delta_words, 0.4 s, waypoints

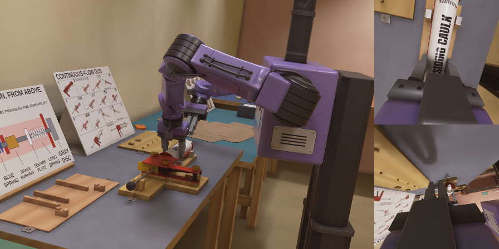R 57 429 1888, -20 73 -65, 94 -3 -33, 12. L 6 440 1582, 12 91 40, 96 0 -29, 48. Base. Camera 492, 2 21 98, 99 -12 0

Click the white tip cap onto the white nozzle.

R right 15 down 10 near 35 tipnear 17 ccw 2 tipleft 7 close 12 L right 0 tipnear 1 close 4 B500500501
